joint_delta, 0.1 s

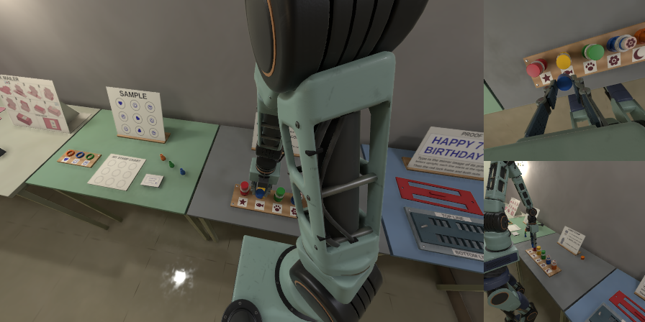R joints -50 25 -26 140 33 20 -6, 306 135 136, 0 1 -100, 0 -100 -1, 34. Torso joints 406. Base. Camera -8 149 772, 57 11 -81, 19 -98 0

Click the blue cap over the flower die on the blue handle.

R583489491510485499422491 B500500500
